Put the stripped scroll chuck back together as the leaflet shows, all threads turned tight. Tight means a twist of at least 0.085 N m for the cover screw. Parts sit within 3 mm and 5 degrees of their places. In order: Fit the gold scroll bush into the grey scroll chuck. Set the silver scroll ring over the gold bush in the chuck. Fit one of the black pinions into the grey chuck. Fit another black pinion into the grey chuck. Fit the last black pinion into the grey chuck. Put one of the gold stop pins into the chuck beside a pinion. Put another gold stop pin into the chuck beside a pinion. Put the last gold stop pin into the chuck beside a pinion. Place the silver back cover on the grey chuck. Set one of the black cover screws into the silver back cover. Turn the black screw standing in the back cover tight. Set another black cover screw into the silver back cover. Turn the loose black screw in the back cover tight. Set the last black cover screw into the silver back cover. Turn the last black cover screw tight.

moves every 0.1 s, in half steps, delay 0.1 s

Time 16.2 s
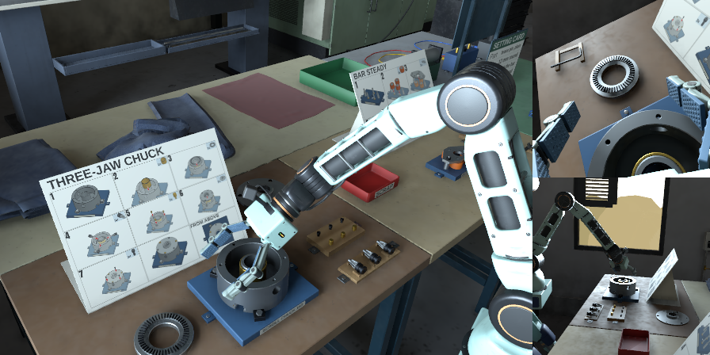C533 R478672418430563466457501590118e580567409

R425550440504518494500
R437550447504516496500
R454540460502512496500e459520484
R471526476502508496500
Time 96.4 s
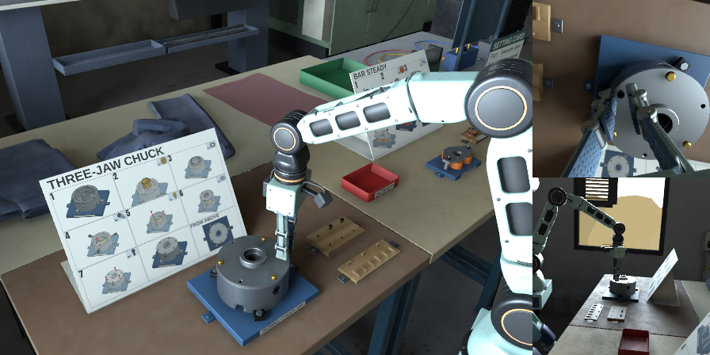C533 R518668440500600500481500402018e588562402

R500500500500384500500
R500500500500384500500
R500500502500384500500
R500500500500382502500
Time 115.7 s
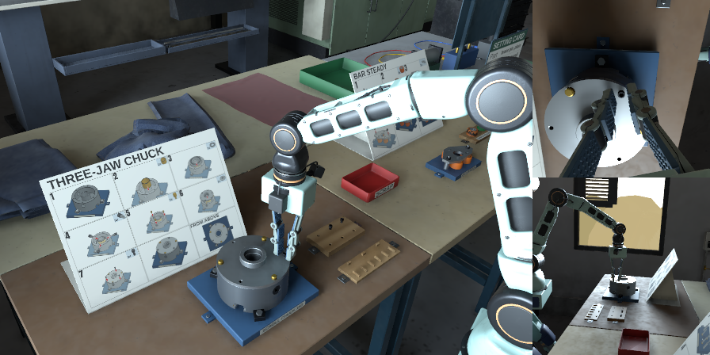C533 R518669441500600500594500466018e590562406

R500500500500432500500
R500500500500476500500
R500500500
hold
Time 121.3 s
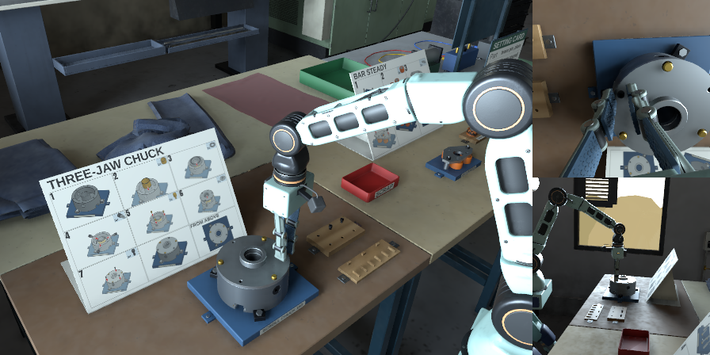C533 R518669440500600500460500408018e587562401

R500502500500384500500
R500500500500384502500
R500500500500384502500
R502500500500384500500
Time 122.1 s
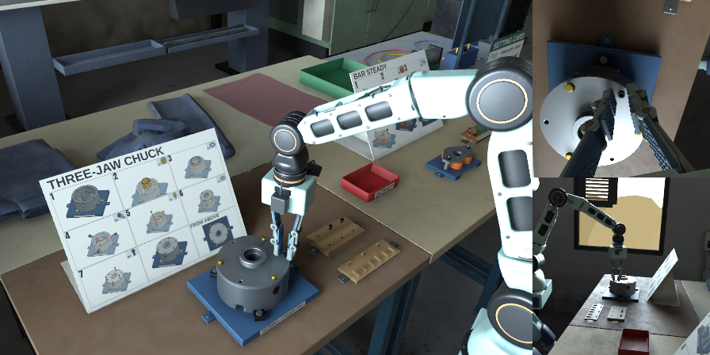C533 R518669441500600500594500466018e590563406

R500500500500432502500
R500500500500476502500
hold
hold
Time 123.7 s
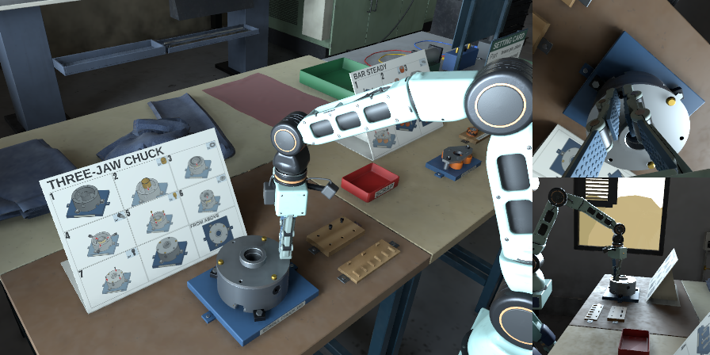C533 R518669440500600500499500400008e588562403

R498500500500610500500
R498500500500610500500
R498500500500610500500
R498500500500610500500
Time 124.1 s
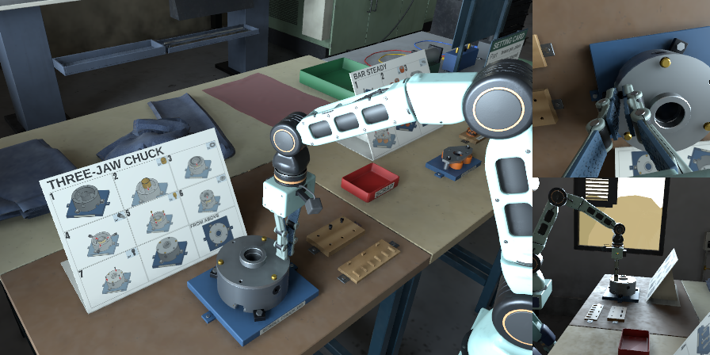C533 R518669440500600500419500441008e586562400

R500500502500610500500
R500500502500610500500
R500500502500610500500
R500500502500608498500
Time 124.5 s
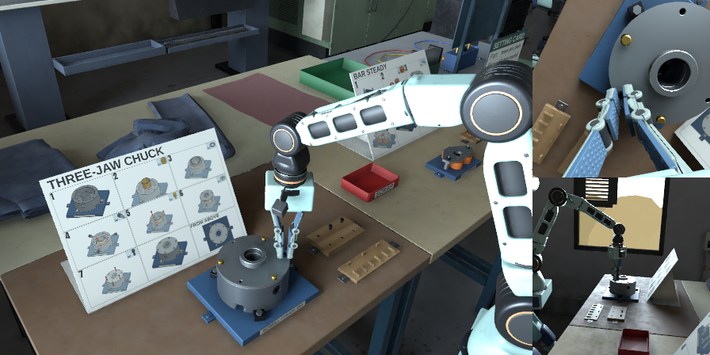C533 R518669440500600500400500509008e585562398

R500500500500608498500
R500500500500610500500
R500500500500610500500
R500500500500602498500
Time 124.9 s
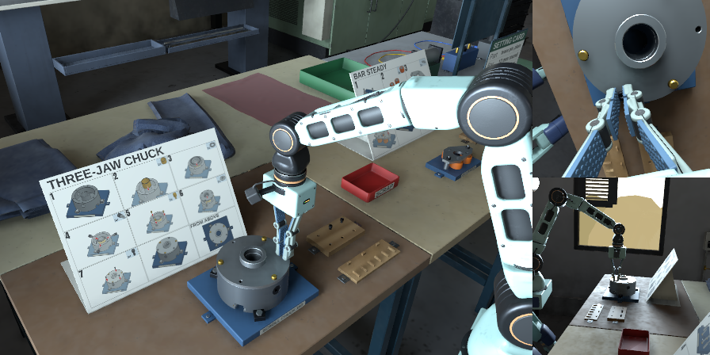C533 R518669440500600500447500585008e584562395

R500500500500562498500
R500500500500524500500
hold
hold
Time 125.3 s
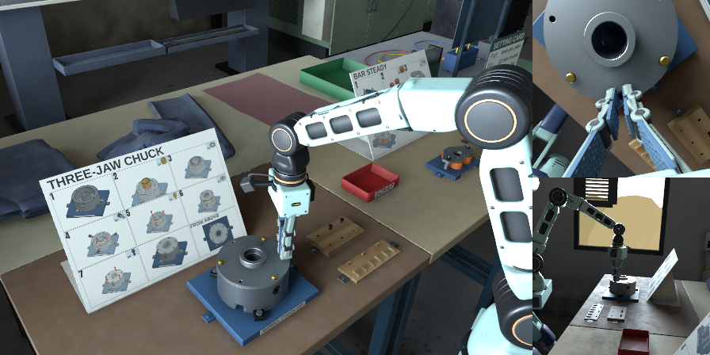C533 R518669440500600500473500596008e583563394

R500500500500526500500
R500500500500554500500
R500500500500564500500
R500500500500564498500
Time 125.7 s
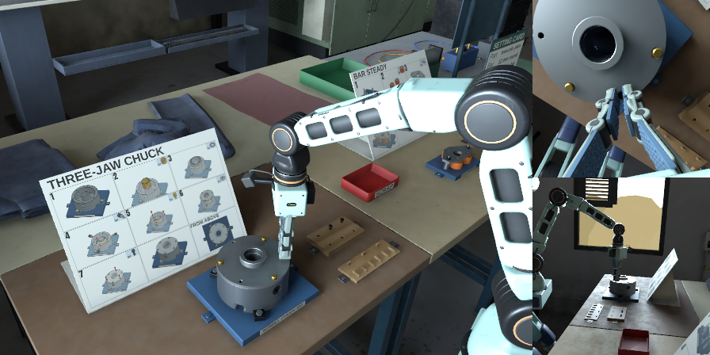C533 R518669440500600500498500600008e583563394

R502500500500564498500
R500500500500562500500
R500500500500538500500
R500500500500514500500
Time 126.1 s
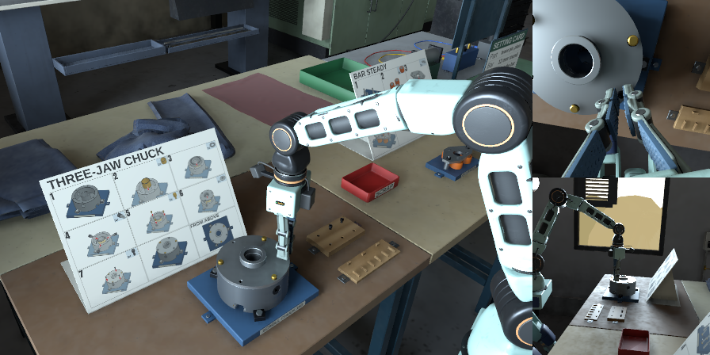C533 R518669440500600500543500590009e581563392

hold
hold
R500500500500500500510
R500500500500500500509
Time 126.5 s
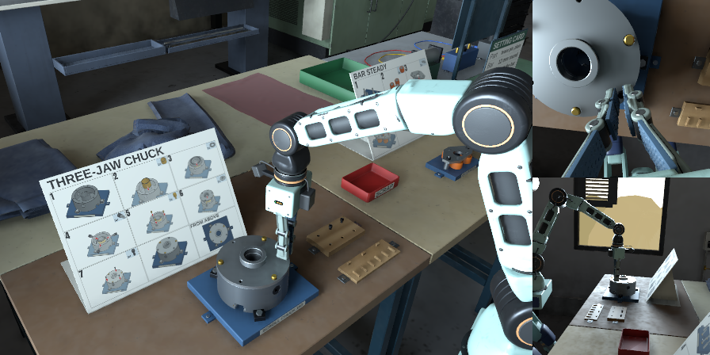C533 R518669440500600500544500590009e582563392

hold
hold
hold
hold
R507488510500496500500
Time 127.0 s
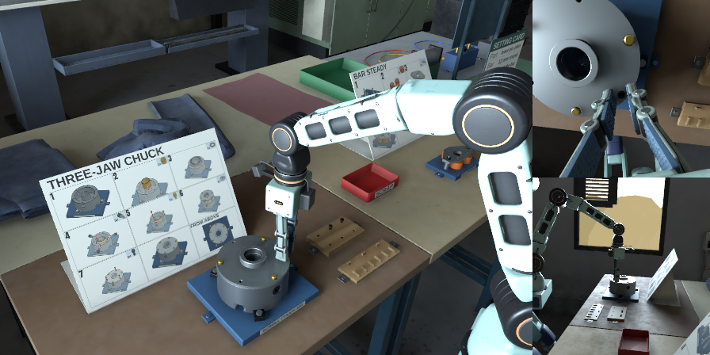C533 R518669440500600500544500590018e582563392

R515480523500488500500
R522484537500460500500
R528494546500426500503
R533498556500406500500
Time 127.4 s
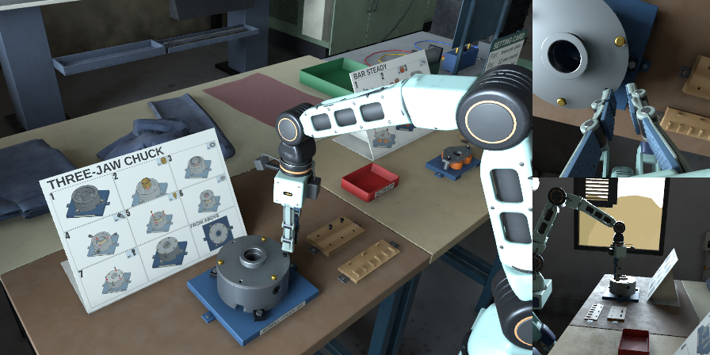C533 R522666448500600500515500599020e584562395

R539500562500398502503
R542506568502394502500
R544510570502396500500
R542516570502394500500
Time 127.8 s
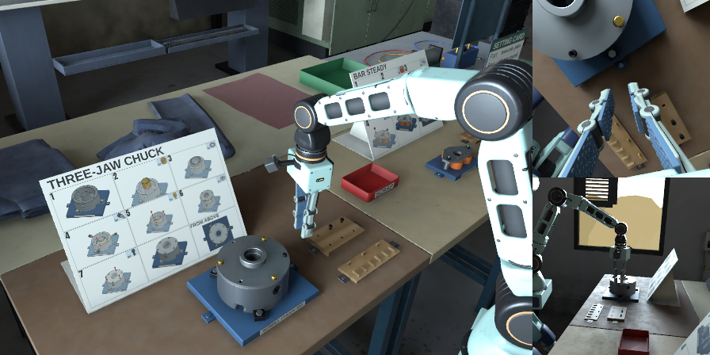C533 R531667462500600500442500582023e586563402

R540522568500394500500
R541528564500392500500
R539532562502394500500
R541538562502394500500
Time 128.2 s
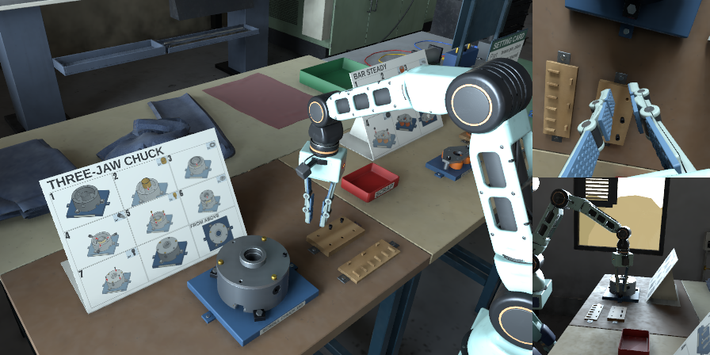C533 R539672474500600500403500525023e586565409

R539540560500398502500
R533540556500404502500
R530534548502418500500
R522524533502440500500
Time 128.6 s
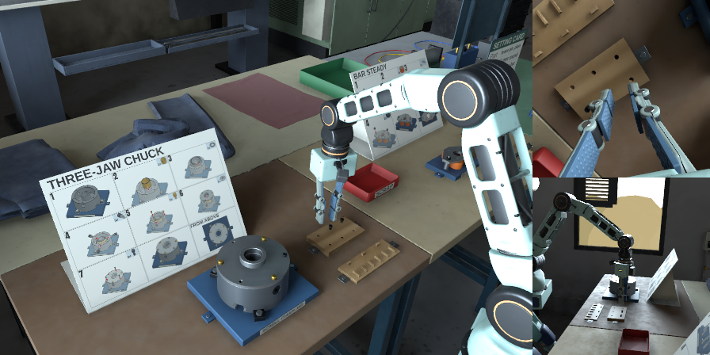C533 R548681488500600499414500448023e587570422

R511514521502464500500
R505506510502482500500
hold
hold
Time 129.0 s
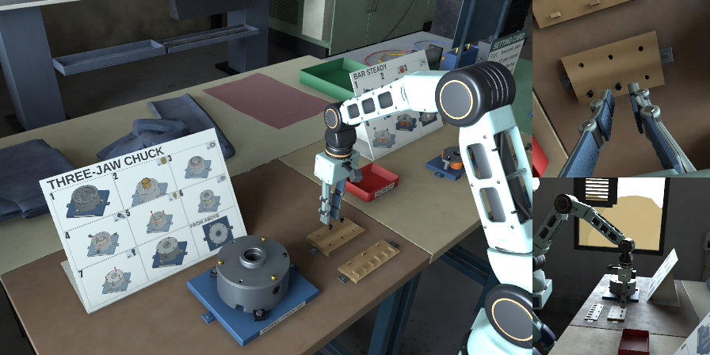C533 R549683491500600500425500434023e588571425

hold
R504512498
R508524498
R506528498
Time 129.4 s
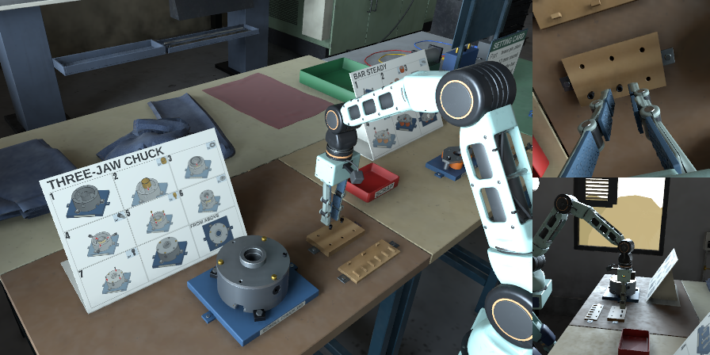C533 R550686491500600500425500434023e588571425

R502526498
R500516500
hold
hold
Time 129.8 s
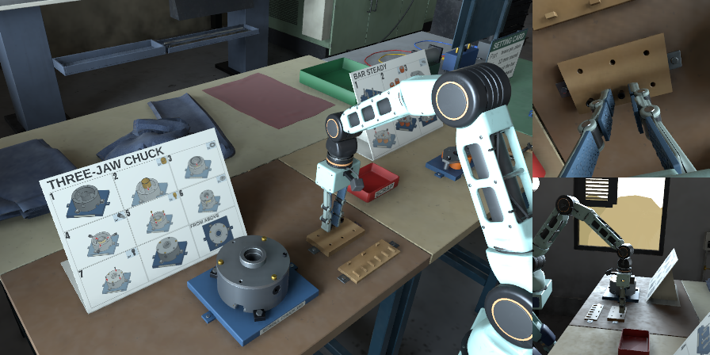C533 R550689491500600500425500434023e587572426

R500500500500500500477
hold
hold
hold
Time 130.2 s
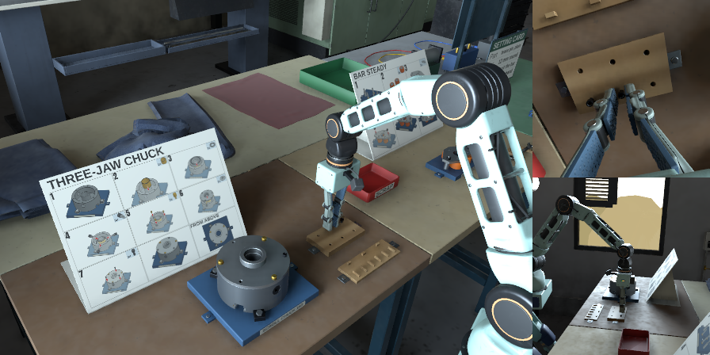C533 R550689491500600500425500434008e587572426

hold
hold
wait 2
R500480500
R498458496500494500500
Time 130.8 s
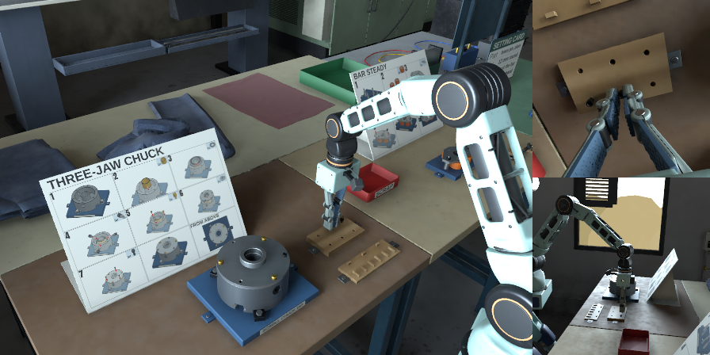C533 R550689491500600500425500434008e587572426

R487442483500470500500
R476436471500442500500
R466424458500418500500
R461414450500404500500
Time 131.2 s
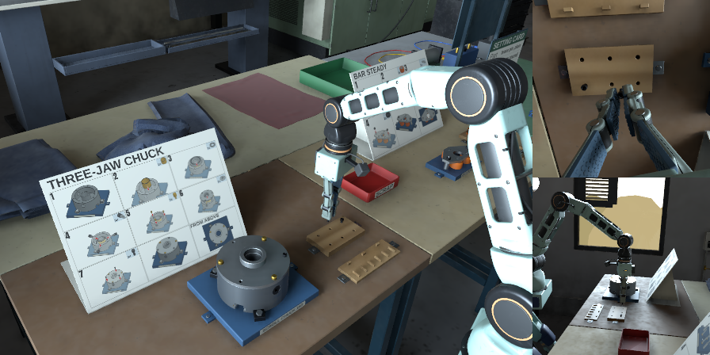C533 R546674485500600501455500411008e592567419

R457414444498398500500
R455426442498398500500
R449442435498396500500
R442454429500394500500
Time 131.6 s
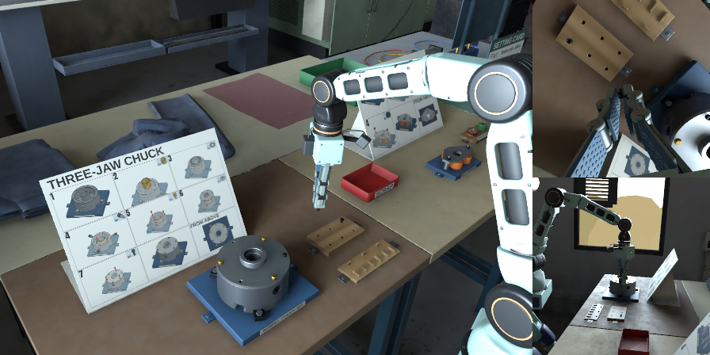C533 R536657472500600500530500404008e595563412

R436472421500396500500
R434486416500398500500
R433496412500396500500
R429500410498396502500
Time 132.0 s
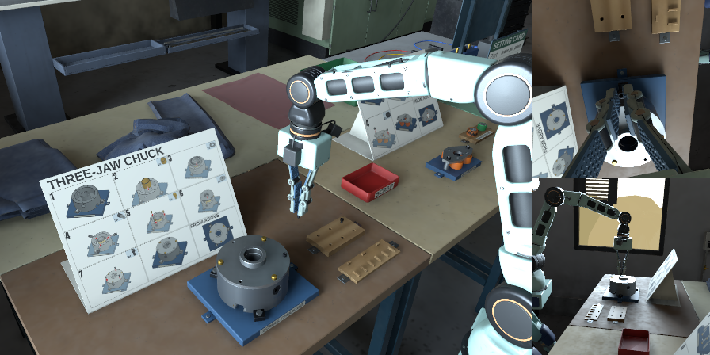C533 R524653457500600501583500445008e595562409

R429500410498396502500
R431502412500398502500
R434508416500398502500
R438514421498398502500
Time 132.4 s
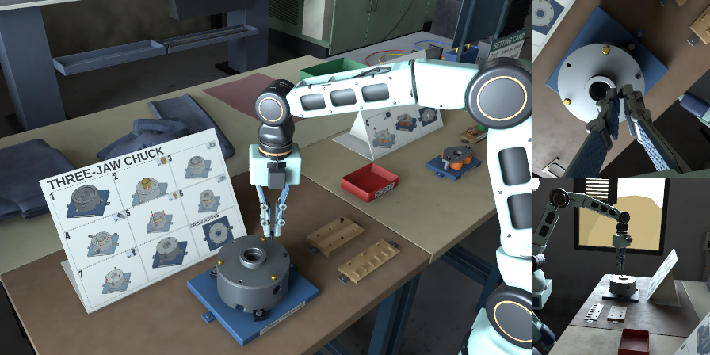C533 R508654437500600500598500519008e590563409

R444526429498404502500
R451538437500414502500
R464540454500434502500
R477532473500456502500
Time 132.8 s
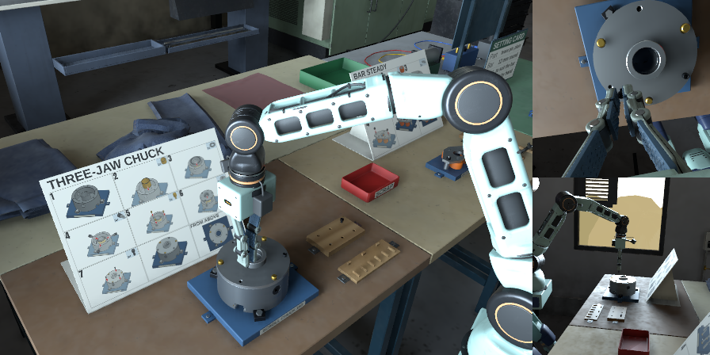C533 R497660423500600500564500577008e582567412

R491518487500476502500
hold
hold
hold
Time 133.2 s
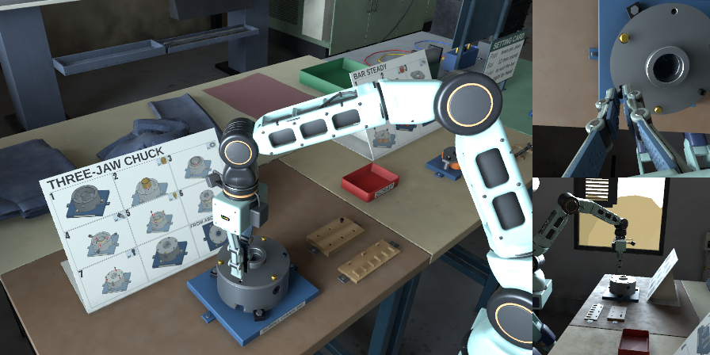C533 R495663420500600500551500586008e579569413

R500506502
R498510502
R498512502
R500512500
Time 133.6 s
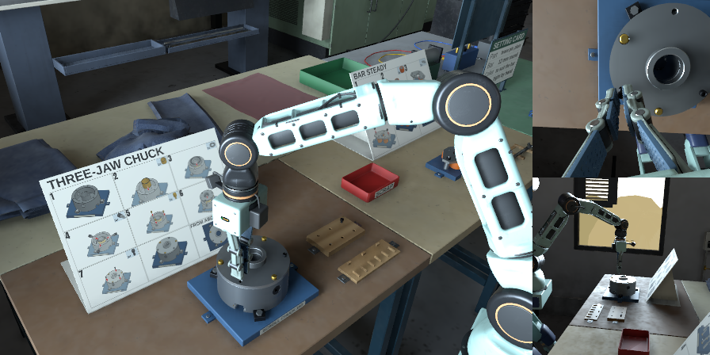C533 R494665421500600500552500586008e578570414

R500510500
R500510500
R500510500
R500510500
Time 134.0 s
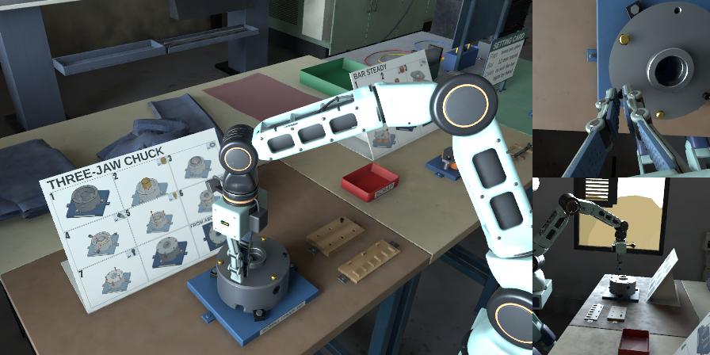C533 R495667420500600500552500586008e578570414

R500506500
hold
hold
R500500500500546500500
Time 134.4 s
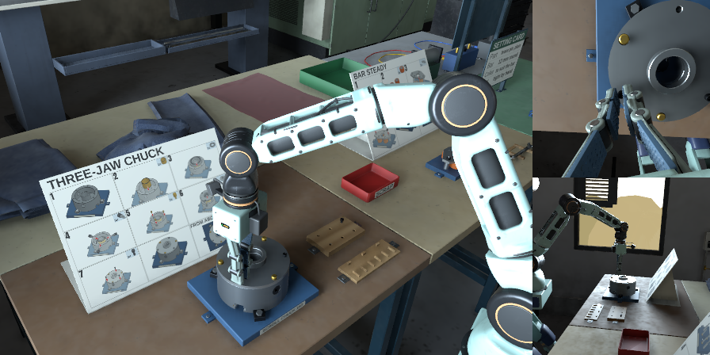C533 R495668421500600500552500586008e578570414

R500500500500594498500
R500500500500612498500
R500500500500614498500
R500500500500614500500
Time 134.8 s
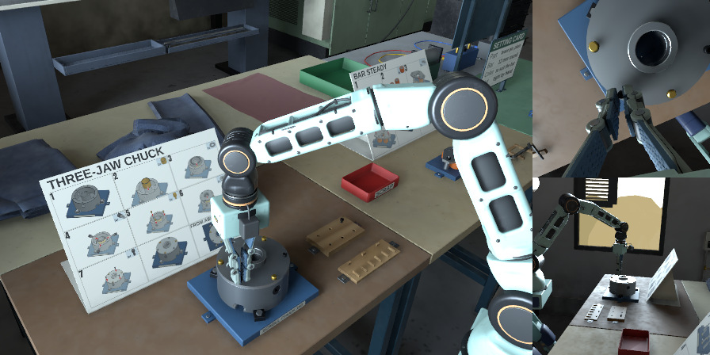C533 R495668421500600500597500526008e577569409

R500502500500614500500
R500502500500614498500
R500502500500614498500
R500502500500614498500
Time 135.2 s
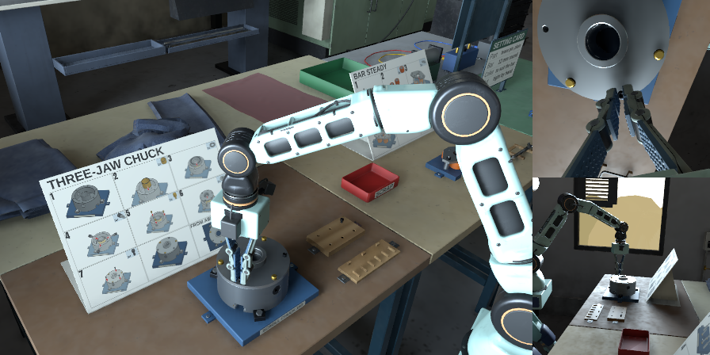C533 R495668420500600500584500445008e576568405

R500502500500616498500
R500502500500614498500
R500502500500614500500
R500502500500614500500
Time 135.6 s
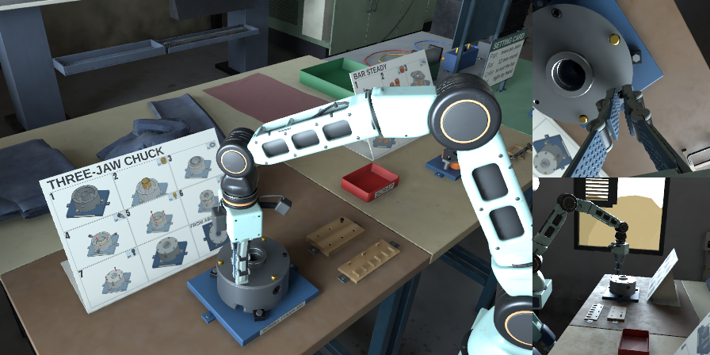C533 R495668420500600500524500403008e575568401

R500502500500614498500
R500502500500612498500
R500502500500614498500
R500502500500614500500
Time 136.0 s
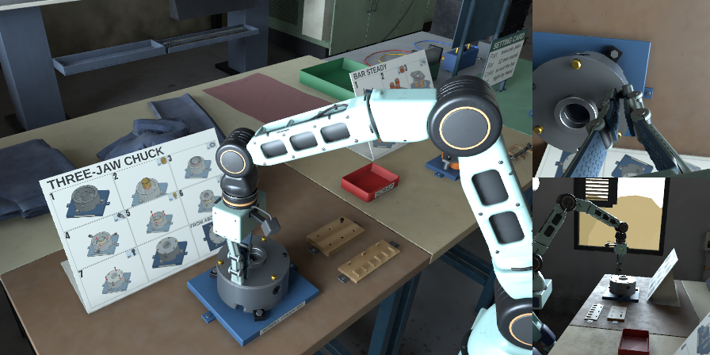C533 R495668420500600500434500425008e573568396

R500502500500614500500
R500502500500614498500
R500502500500614498500
R500502500500612500500
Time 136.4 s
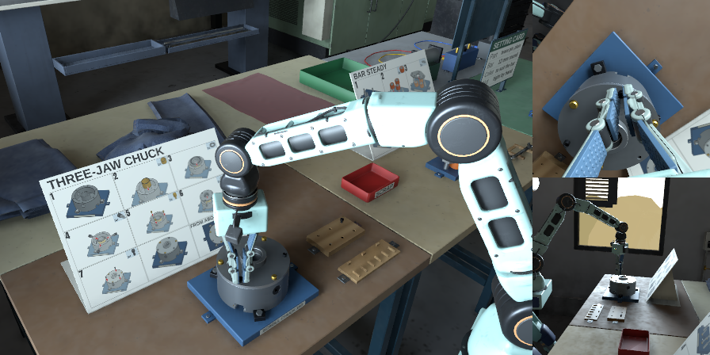C533 R495668420500600500400500501008e572568392

R500502500500612500500
R500502500500614498500
R500502500500614498500
R500502500500614498500
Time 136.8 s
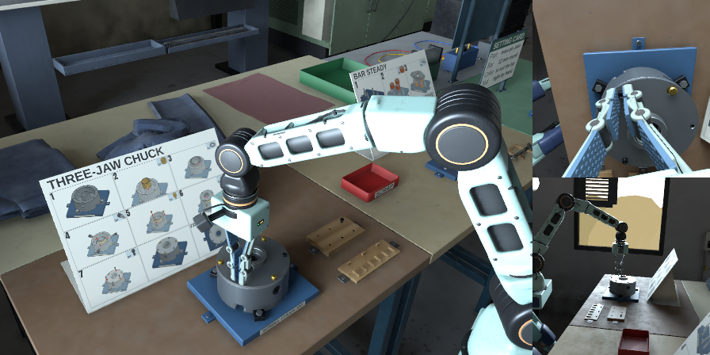C533 R495668420500600500435500576008e571568388

R500502500502614498500
R500502500502612498500
R500502500500606500500
R500502500500566500500
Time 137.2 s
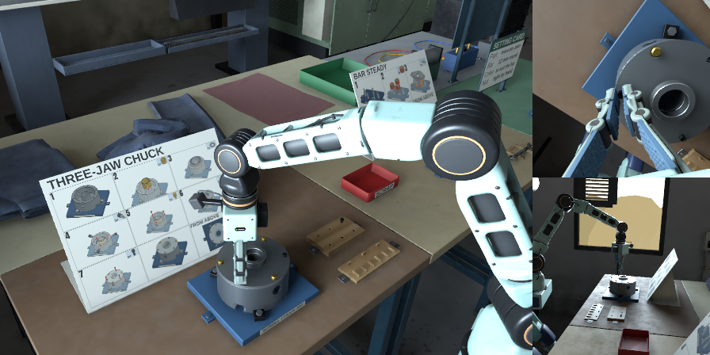C533 R495668420500600500512500599008e569569384

R500502500500524500500
hold
hold
hold
R500500500500500500510
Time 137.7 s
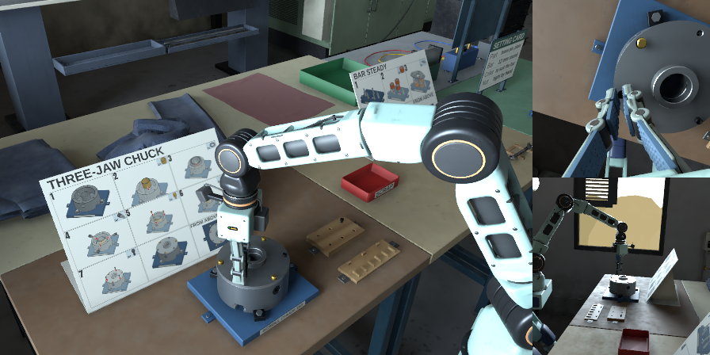C533 R495668420500600500523500597008e569569383

hold
hold
hold
R500500500500490500500
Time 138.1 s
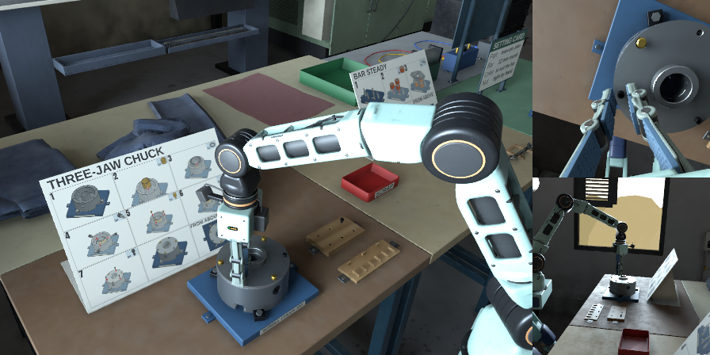C533 R495668420500600500523500597018e569569383

R500500500500450500500
R500498500500408500500
R500498502500390500500
R500500500500384502500
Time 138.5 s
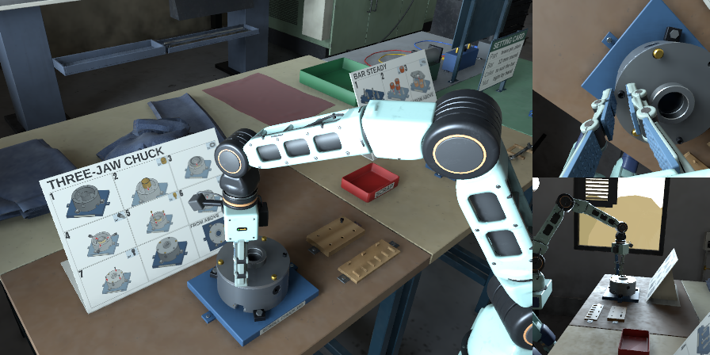C533 R495668420500600500477500597018e570569385

R500500500500382502500
R500500500500384500500
R498500500500384500500
R500500500500384500500
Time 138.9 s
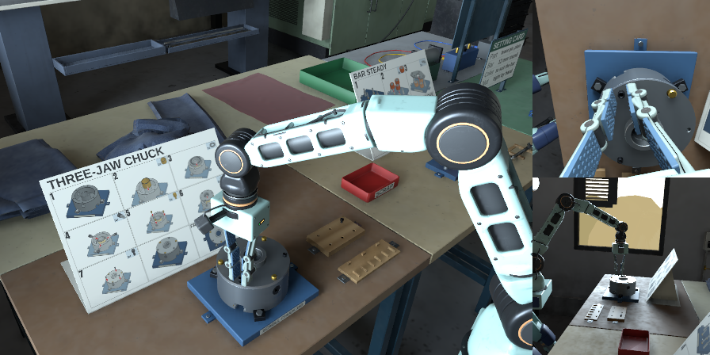C533 R495668420500600500411500545018e571568390

R502500500500384502500
R500500500500382502500
R500500500500384500500
R500500500500384500500
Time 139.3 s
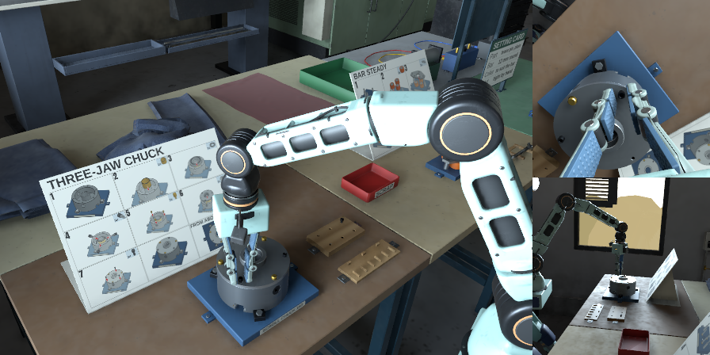C533 R495668420500600500413500450018e573567395

R500500500500384500500
R500500500500384500500
R500500500500384500500
R500500500500384500500
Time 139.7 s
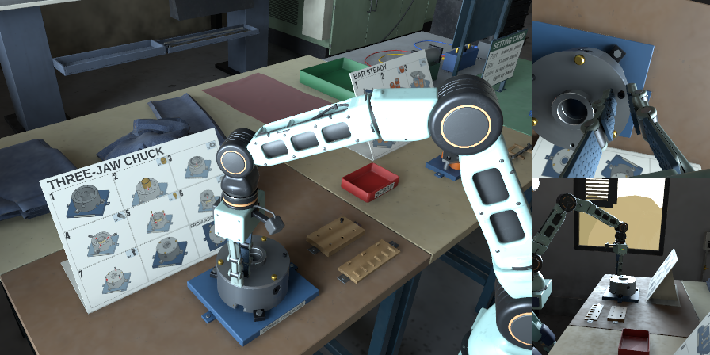C533 R495668420500600500482500402018e574568399

R500500500500384500500
R498500500498382500500
R500500500498382502500
R500500500500384502500
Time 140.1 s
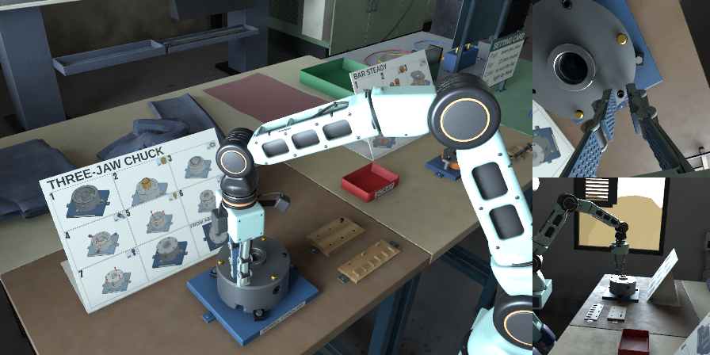C533 R494668420500600500564500423018e575568404

R502500500500384502500
R500500500500384500500
R500500502500382500500
R500500500500392502482
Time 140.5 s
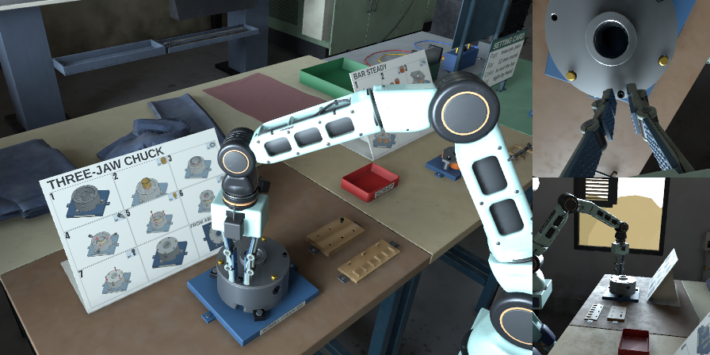C533 R495668420500600500599500489018e576569407

R500500500500434502500e502500504
R500500500500474500500
hold
R500500498500508500500
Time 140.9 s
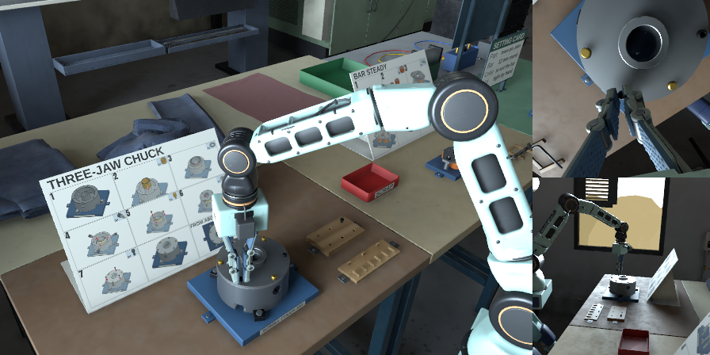C533 R495668421500600500595500530008e576569409

R500500498500550500500
R500500498500592500500
R500500498500612498500
R500500498500616498500
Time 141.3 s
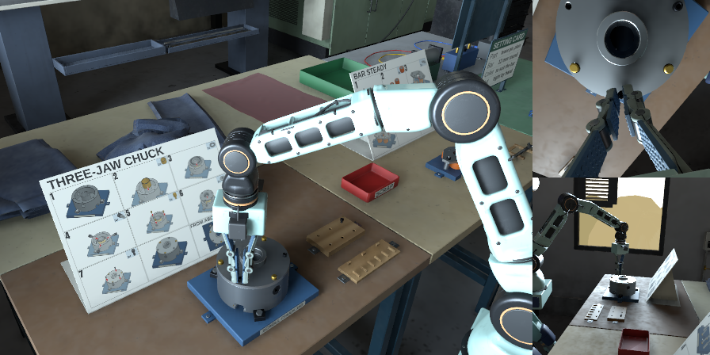C533 R495668421500600500599500484008e576568407

R500500498500616498500
R500500500500616500500
R500500500500616500500
R500500500500616498500
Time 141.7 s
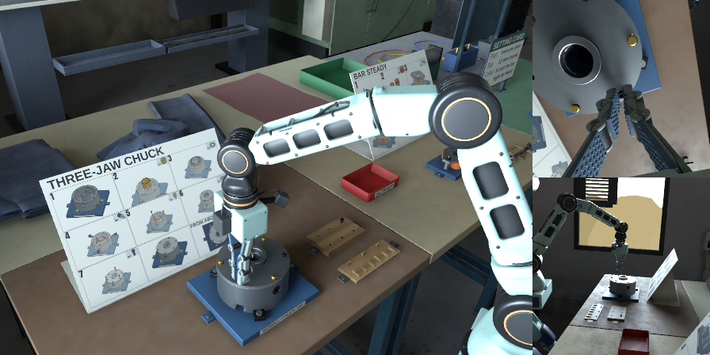C533 R495668421500600500542500409008e575568401

R500500500500618498500
R500500500500618500500
R500500500500616500500
R500500500500616500500
